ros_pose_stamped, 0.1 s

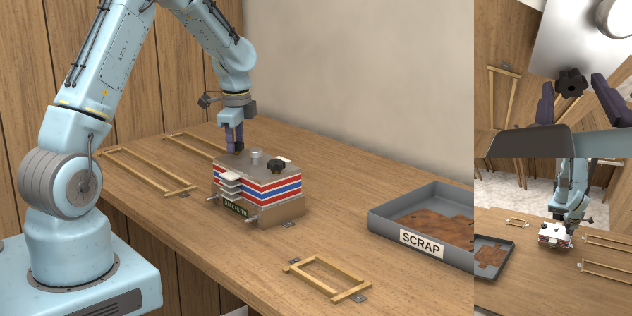R 537 148 139, 1 0 -100, -82 -57 -1, 47. Base. Camera -273 -1059 634, 52 78 -35, 82 -57 -5
pose: {position: {x: 0.5371, y: 0.1477, z: 0.1394}, orientation: {x: -0.887, y: 0.461, z: -0.003, w: 0.002}}
gripper: {position: 0.0472}
base: {forward: 0.0000, left: 0.0000, turn_left: 0.000}

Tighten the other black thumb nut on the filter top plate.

pose: {position: {x: 0.5289, y: 0.1549, z: 0.1394}, orientation: {x: -0.974, y: 0.228, z: -0.002, w: 0.000}}
base: {forward: 0.0000, left: -0.0001, turn_left: 0.000}
